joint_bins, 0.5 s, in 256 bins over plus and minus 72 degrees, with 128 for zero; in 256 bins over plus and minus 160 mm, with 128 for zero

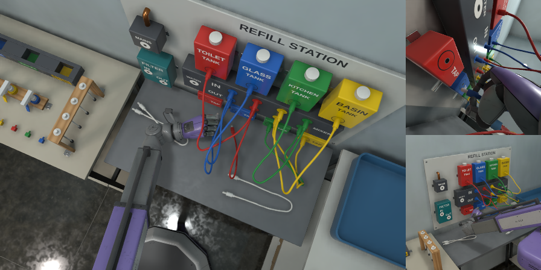R joints -6 60 197 -106 -83 125, 727 -146 873, 34 -83 -45, 13 -44 89, 0, tips 17 36 104, 19 58 104, 7 32 70, -8 28 65, -16 31 56. Torso joints 709. Base. Camera 377 -174 2017, 25 6 -97, 23 -97 -1

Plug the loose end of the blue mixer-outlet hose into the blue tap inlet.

134 130 154 125 115 133 0 128 128 128 128 128 128 128 128 128 128 128 128 128 128 128 128 128 128 128
